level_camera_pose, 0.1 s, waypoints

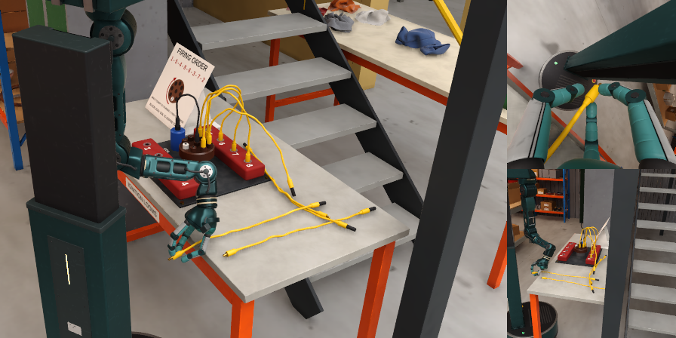R -149 1103 1417, -52 78 -35, -81 -31 50, 27, tips 0 -22 152, 19 11 152, -19 11 152. Base. Camera 1952, 3 50 87, 100 -6 0
R463776604448578465419469550027t500500500i500500500m500500500 B500500500

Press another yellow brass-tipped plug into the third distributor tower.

R463776604448578465419469550016t500506500i494496500m505497500 B501500500
